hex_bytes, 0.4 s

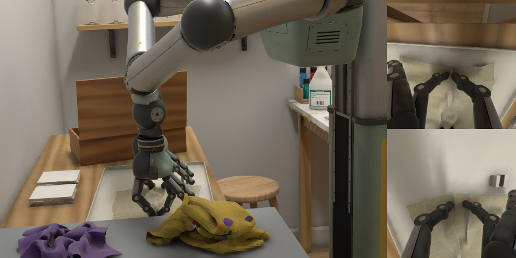R -131 490 1562, -1 99 12, 100 0 5, 15, tips 0 -4 143, 23 103 129, 0 29 145, -23 103 129. L -111 489 1349, 0 100 0, -100 0 -3, 1, tips 0 8 144, 23 -97 134, 0 -10 146, -23 -102 130. Base. Camera 511, -1 22 98, 100 5 0

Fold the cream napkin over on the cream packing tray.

800800800800800800F17800800800800800800800791804800800800800800800800800800FF7800800800800800800800800800800800800800800800
